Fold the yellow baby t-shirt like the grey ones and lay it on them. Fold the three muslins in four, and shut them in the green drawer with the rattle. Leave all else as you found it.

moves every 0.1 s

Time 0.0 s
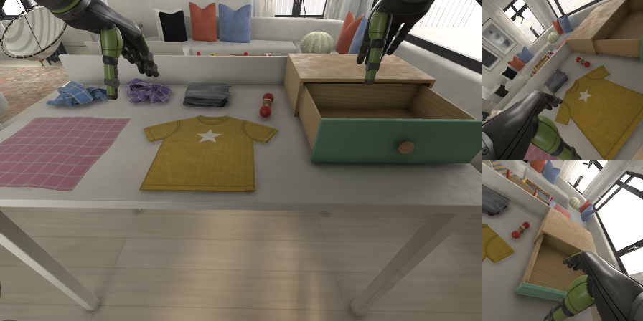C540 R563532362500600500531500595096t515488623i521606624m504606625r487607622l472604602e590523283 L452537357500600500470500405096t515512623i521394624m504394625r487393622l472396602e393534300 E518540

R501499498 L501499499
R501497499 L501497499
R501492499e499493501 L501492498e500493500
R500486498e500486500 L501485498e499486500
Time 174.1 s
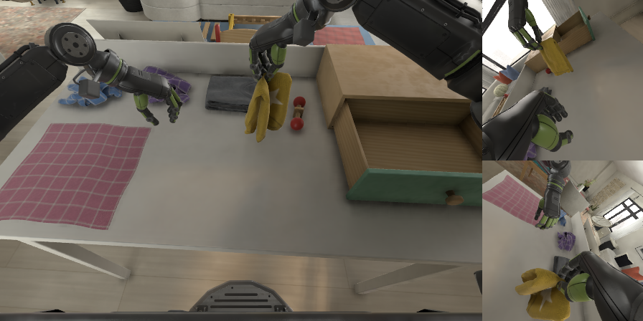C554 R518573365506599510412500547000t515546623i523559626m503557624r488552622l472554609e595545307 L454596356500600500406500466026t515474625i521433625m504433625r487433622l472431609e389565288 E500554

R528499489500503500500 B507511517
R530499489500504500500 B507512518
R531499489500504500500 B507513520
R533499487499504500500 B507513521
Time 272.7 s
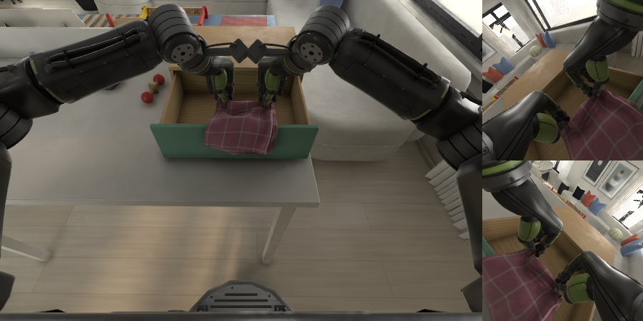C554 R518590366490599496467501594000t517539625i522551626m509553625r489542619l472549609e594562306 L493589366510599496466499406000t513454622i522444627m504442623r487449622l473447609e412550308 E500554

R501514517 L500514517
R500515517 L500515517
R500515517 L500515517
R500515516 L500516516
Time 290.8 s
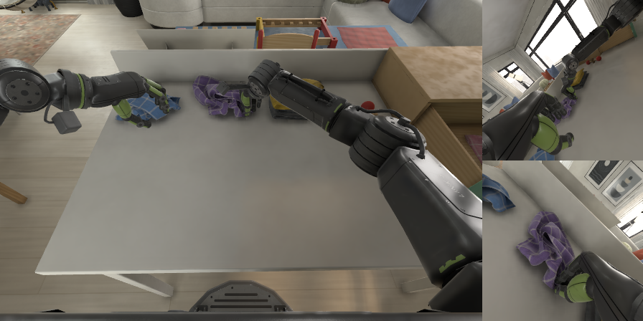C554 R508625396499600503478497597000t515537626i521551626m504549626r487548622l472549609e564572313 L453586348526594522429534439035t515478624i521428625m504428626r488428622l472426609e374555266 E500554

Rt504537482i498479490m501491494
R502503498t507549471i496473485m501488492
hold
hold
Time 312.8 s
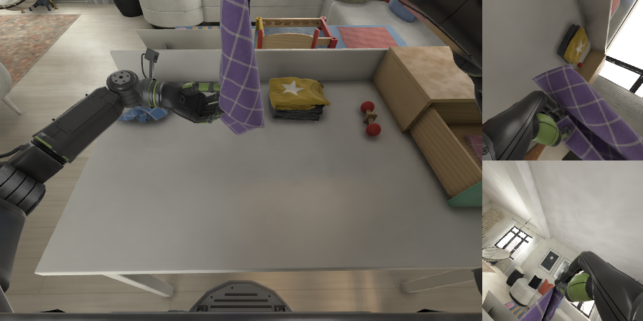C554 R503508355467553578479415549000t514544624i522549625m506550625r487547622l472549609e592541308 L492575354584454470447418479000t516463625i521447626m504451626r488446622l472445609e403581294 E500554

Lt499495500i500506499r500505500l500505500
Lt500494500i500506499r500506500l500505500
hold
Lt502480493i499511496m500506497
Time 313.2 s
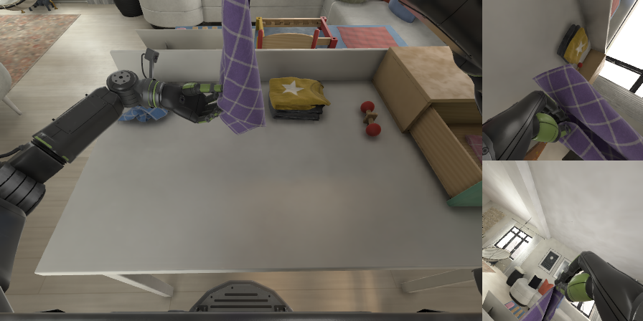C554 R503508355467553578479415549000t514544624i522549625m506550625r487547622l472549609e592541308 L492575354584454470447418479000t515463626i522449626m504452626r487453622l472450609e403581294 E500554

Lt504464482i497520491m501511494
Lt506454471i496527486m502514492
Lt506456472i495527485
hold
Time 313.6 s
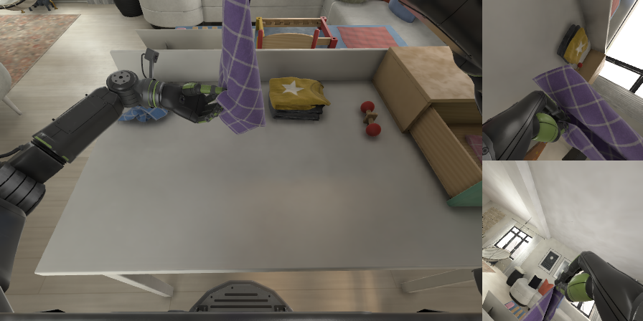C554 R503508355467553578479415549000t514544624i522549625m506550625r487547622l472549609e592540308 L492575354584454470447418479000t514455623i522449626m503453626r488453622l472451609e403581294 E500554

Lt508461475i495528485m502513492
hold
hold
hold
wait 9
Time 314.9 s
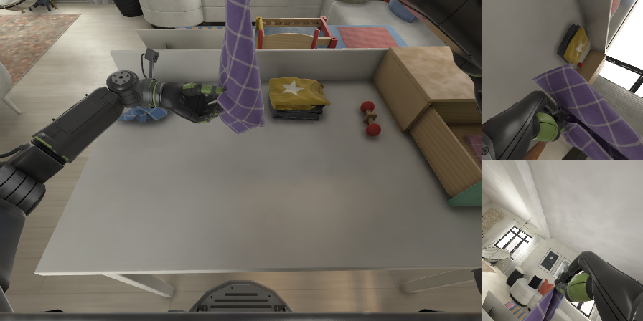C554 R503508355467553578479415549000t514544624i522549625m506550625r487547622l472549609e592541308 L492575354584454470447418479000t514453622i523448626m504452626r488453622l472451609e403581294 E500554

B493504501
B480512502
B468519503
B463522503
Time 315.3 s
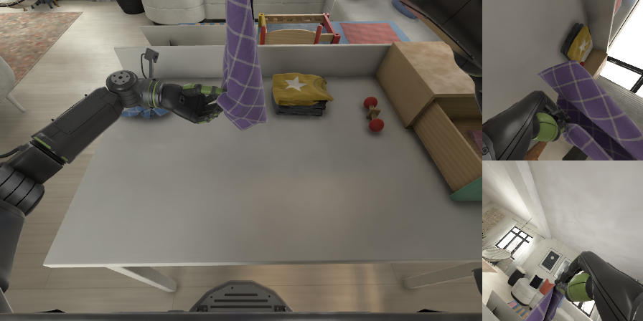C554 R503509355467553578480415549000t514544624i522549625m506550625r487547622l472549609e590540306 L492575353584454470447418479000t514453622i523448626m504452626r488453622l472451609e401581291 E500554

B466520503
B478514502
Lt507464476
hold
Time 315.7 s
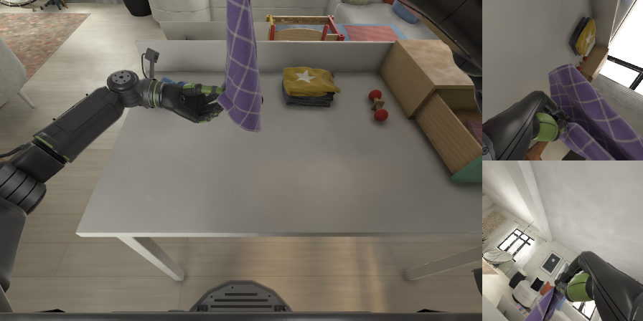C553 R503507356467552579479415548000t514544624i522549625m506550625r487547622l472549609e594541312 L493574356583454470447418478000t514453622i523448626m504452627r488453622l472451609e406581298 E500554

hold
hold
hold
hold
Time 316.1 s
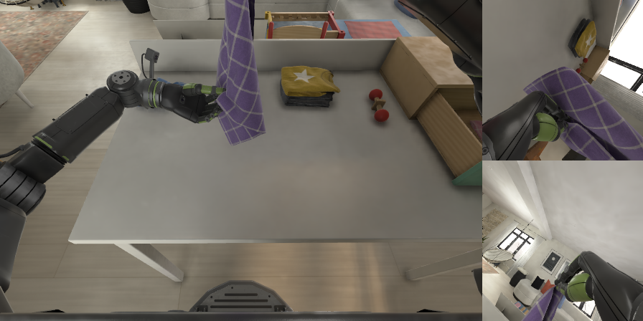C554 R503509356467553578480415549000t514544624i522549625m506550625r487547622l472549609e591540307 L492575354584454470447418479000t514453622i523448626m504452626r488453622l472451609e402581292 E500554

hold
hold
hold
hold
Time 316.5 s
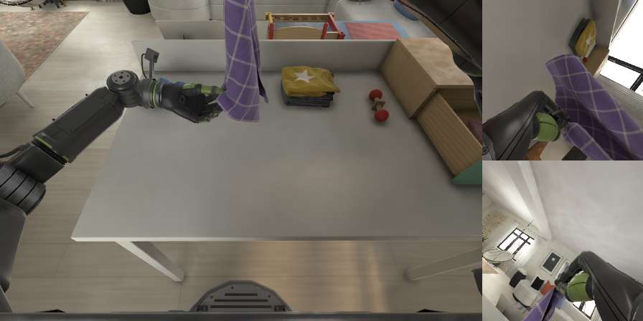C554 R503508356467553578479415549000t514544624i522549625m506550625r487547622l472549609e592541309 L492575355584454470447418479000t514453622i523448626m504452626r488453622l472451609e403581294 E500554

hold
hold
hold
hold
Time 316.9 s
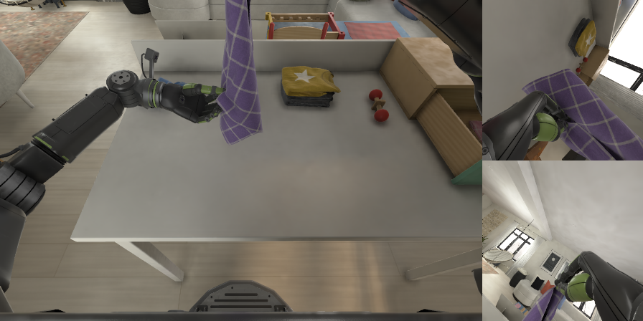C554 R503508355467553578479415549000t514544624i522549625m506550625r487547622l472549609e592541309 L492574354584454470447418479000t514453622i523448626m504452626r488453622l472451609e403581294 E500554

hold
hold
hold
hold
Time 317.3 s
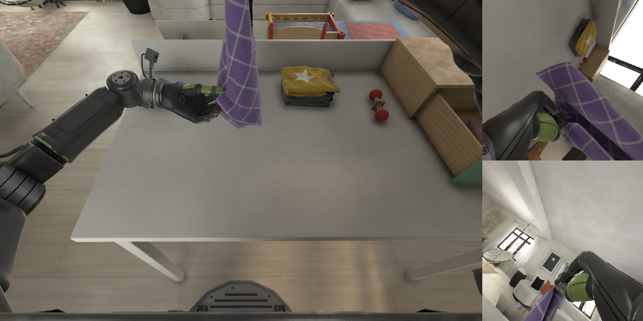C554 R503508356467553578479415549000t514544624i522549625m506550625r487547622l472549609e592540308 L492575354584454470447418479000t514453622i523448626m504452627r488453622l472451609e403581294 E500554

hold
hold
hold
hold
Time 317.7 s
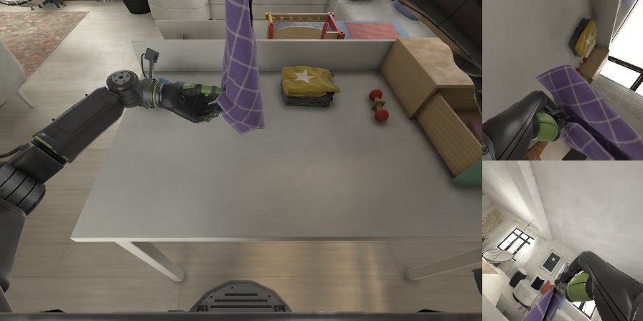C554 R503508355467553578479415549000t514544624i522549625m506550625r487547622l472549609e592541308 L492575354584454470447418479000t514453622i523448626m504452626r488453622l472451609e403581294 E500554

hold
hold
hold
hold
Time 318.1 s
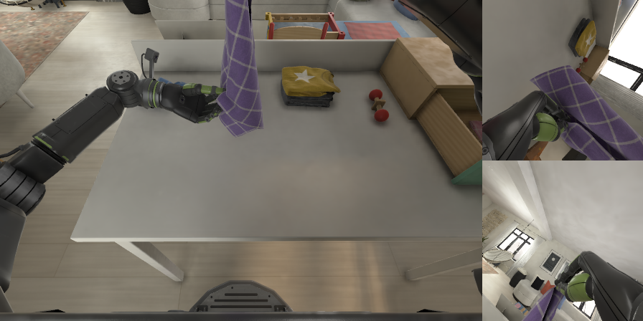C554 R503508355467553578479415549000t514544624i522549625m506550625r487547622l472549609e592541308 L492575354584454470447418479000t514453622i523448626m504452627r488453622l472451609e403581294 E500554

hold
hold
hold
hold
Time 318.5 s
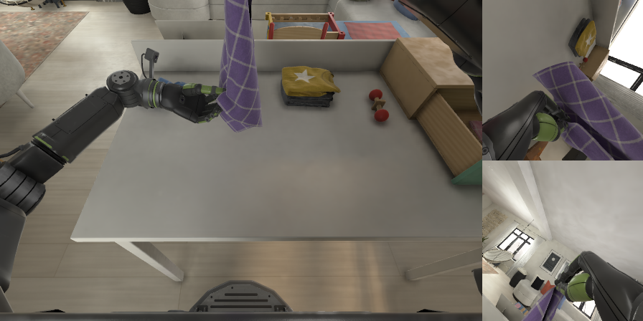C554 R503508355467553578479415549000t514544624i522549625m506550625r487547622l472549609e592541308 L492575354584454470447418479000t514453622i523448626m504452627r488453622l472451609e403581294 E500554

hold
hold
hold
hold
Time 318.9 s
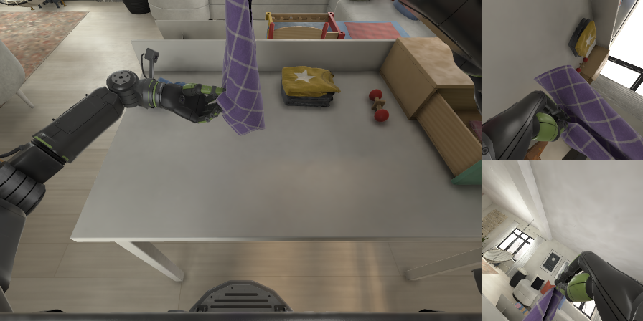C554 R503508355467553578479415549000t514544624i522549625m506550625r487547622l472549609e592541308 L492575354584454470447418479000t514453622i523448626m504452626r488453622l472451609e403581294 E500554

hold
hold
hold
hold
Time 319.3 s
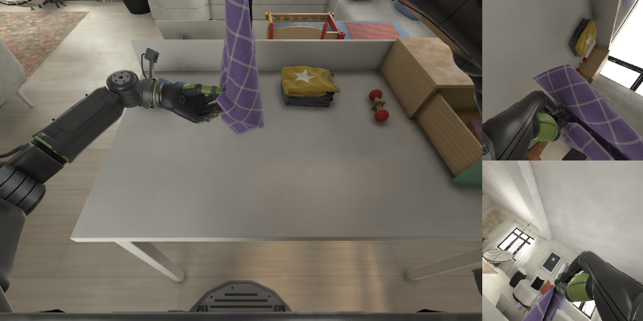C554 R503508355467553578479415549000t514544624i522549625m506550625r487547622l472549609e592541308 L492575354584454470447418479000t514453622i523448626m504452626r488453622l472451609e403581294 E500554

hold
hold
hold
hold
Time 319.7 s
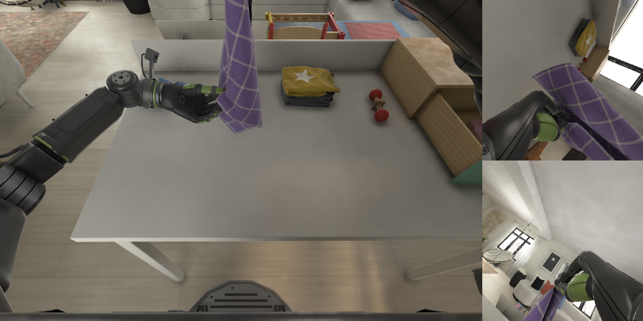C554 R503508355467553578479415549000t514544624i522549625m506550625r487547622l472549609e592541308 L492575354584454470447418479000t514453622i523448626m504452627r488453622l472451609e403581294 E500554

hold
hold
hold
hold
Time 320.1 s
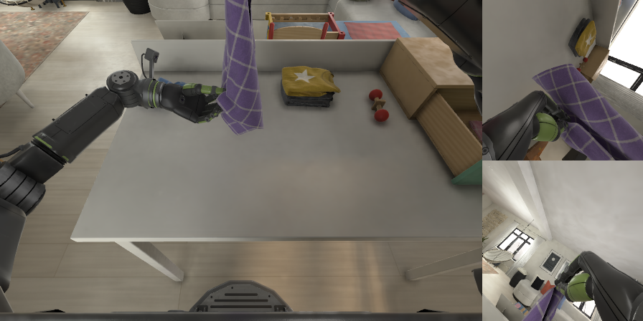C554 R503508355467553578479415549000t514544624i522549625m506550625r487547622l472549609e592541308 L492575354584454470447418479000t514453622i523448626m504452627r488453622l472451609e403581294 E500554

hold
hold
hold
hold
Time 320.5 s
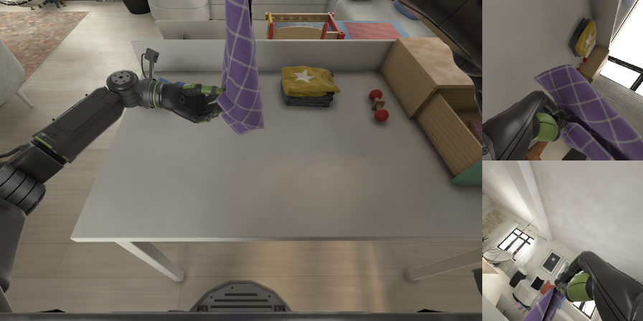C554 R503508355467553578479415549000t514544624i522549625m506550625r487547622l472549609e592541308 L492575354584454470447418479000t514453622i523448626m504452627r488453622l472451609e403581294 E500554

hold
hold
L499499499503499501500
L498498500507497501500
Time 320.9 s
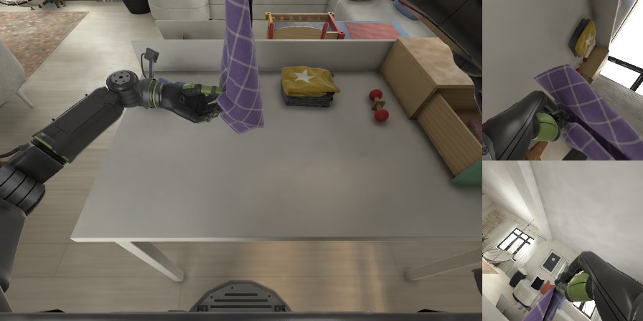C554 R503508355467553578479415549000t514544624i522549625m506550625r487547622l472549609e592541308 L492575354584455470447418477000t514453622i523448626m504452627r488453622l472451609e403581294 E500554

R501499499 L496497500512495501500
R502499499499499500500 L495497500515494502500
R502500500 L494497501515494503500
R503500500 L494496502516494502500
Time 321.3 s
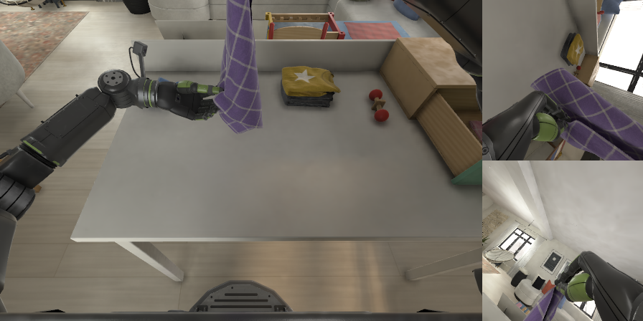C554 R504509356466554577479416550000t514544624i522549625m506550625r487547622l472549609e593541308 L490574355587462469452422460000t514453622i523448626m504452627r488453622l472451609e400581291 E500554

R503500501500500499500 L495495502516494502500
R504500501 L494495502516493502500
R504501501500499500500 L494495503516493502500
R505502501499499500500 L494495503516494502500
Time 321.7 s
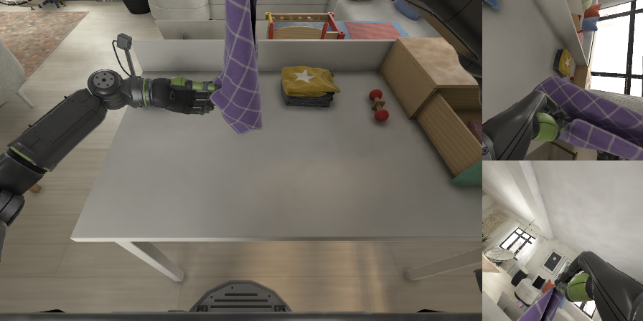C554 R505509357466554577478416550000t514544624i522549625m506550625r487547622l472549609e594541308 L487573357592473470460435436000t514452622i523449626m504451627r488453622l472451609e397582288 E500554

R505502502 L494493503516494502500
R505501503 L495494503515493502500
R506502503 L495493503515493502500
R507502503499499500500 L494493503516493502500e494499494
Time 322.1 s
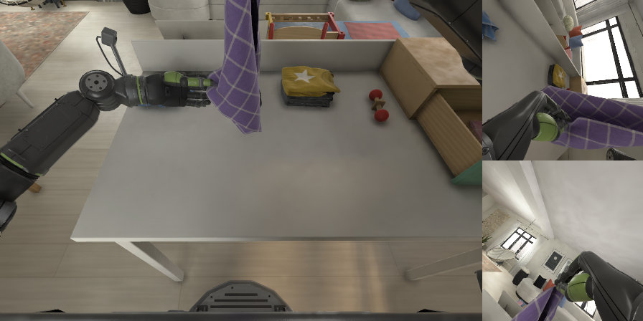C554 R507511358466555576478417550000t514544624i522549625m506550625r487547622l472549609e596543307 L485571359595483474469451419000t514452622i523448626m504451627r488453622l472451609e394582285 E500554

R507502502 L494493503516494502500
R506502503 L494492503516494502500
R507503503500500499500 L494493504516493503500
R507503504 L494493504515493503500
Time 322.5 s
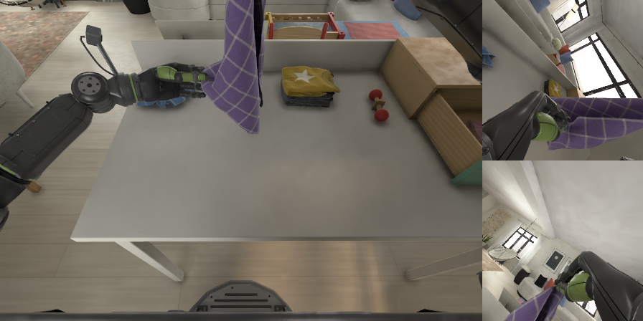C554 R509512360466556575477417551000t514544624i522549625m506550625r487547622l472549609e598544305 L482569361597491479477469408000t514452622i523448626m504451627r488453622l472451609e392583282 E500554

R507503504499499500500 L494492504515494502500
R507503504 L494492503516494502500
R508503504 L495492503516494502500
R508503504499499499500 L494492504515495503500
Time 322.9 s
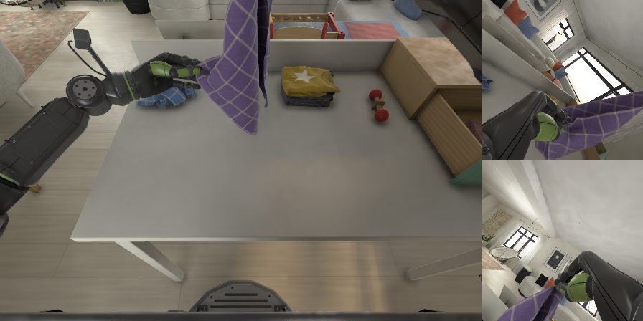C554 R512514362465557574476418552000t514544624i522549625m506550625r487547622l472549609e601546304 L479567363599498488488491401000t513452622i523448626m504451627r488453622l472451609e392585280 E500554

R509504504 L494491505514497507500
R511505506498499499500 L493489507513499510500
R513508507497498499500 L492486508513501511500
R515509508498498499500 L492486508513501512500
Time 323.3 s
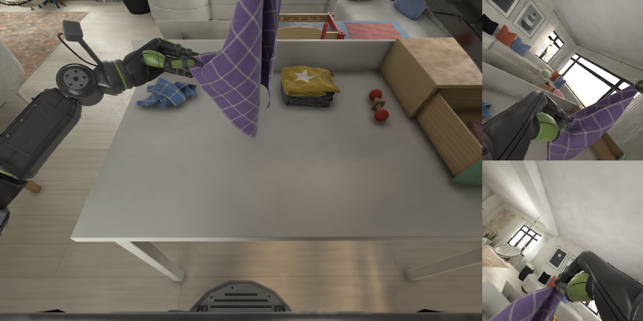C554 R517517365465560572474420554000t514544624i522549625m506550625r487547622l472549609e604547301 L476563367599514492490512401000t513452622i523448626m504451627r488453622l472451609e393584282 E500554

R516510509498498499500 L492485508513500512500
R516510510498498498500 L493485507512500512500
R516511510498498498500 L493484508512501512500
R516511510497498499500 L493484508513501512500
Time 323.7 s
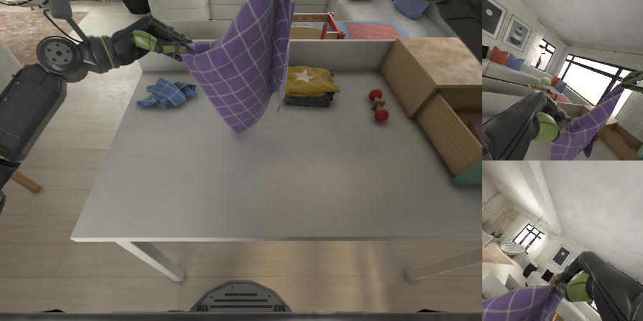C554 R523521369464563569471422555000t514544624i522549625m506550625r487547622l472549609e609549297 L473558370595530495487526404000t513452622i523448626m504451627r488453622l472451609e393578286 E500554

R516511510497498499500e510500491 L494484508513500512500
R514511509498498499500 L496485507512500512500
R512510508498498499500 L498486506512501512500e502485509
R509510507498498498500 L498487506513501511500
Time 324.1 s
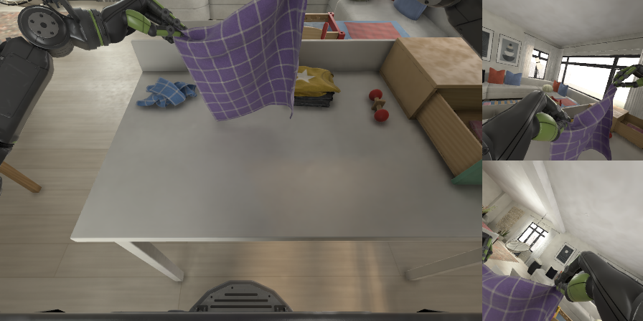C554 R529528374463566565468425558000t514544624i522549625m506550625r487547622l472549609e613550294 L470552375587549502478542412000t513452622i523448626m504451627r488453622l472451609e394573290 E500554

R508509507498498498500 L498488505513500512500
R507509506497498498500 L499489504512500512500
R507509506497498498500 L500488504512500512500
R506508505498498498500 L500489504513501512500
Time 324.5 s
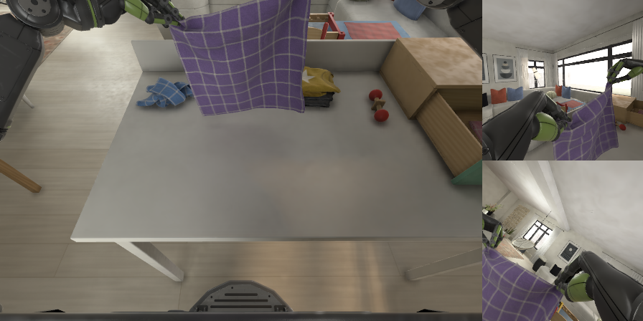C554 R533532378463570561464428560000t514544624i522549625m506550625r487547622l472549609e614550293 L469548378577562512470553421000t513452622i523448626m504451627r488453622l472451609e395568293 E500554

R506508505498498499500 L500489504513501512500
R506509505497498499500 L501490503513501511500
R505509505497498498500 L501490503513500511500
R504508505498498498500 L501490503512500512500
